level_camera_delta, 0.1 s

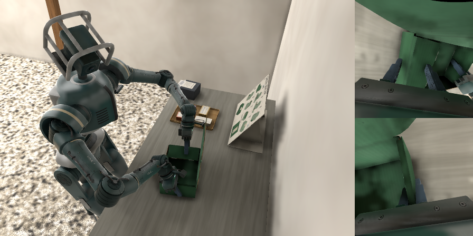R 34 1113 860, 43 90 -6, -14 0 -99, 9. L 73 1059 1088, 0 92 -39, -14 -38 -91, 56. Base. Camera 1136, 1 62 79, 100 -2 0

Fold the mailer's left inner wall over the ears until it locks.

R499508499500500498491 L499511498508498492499 B500500500
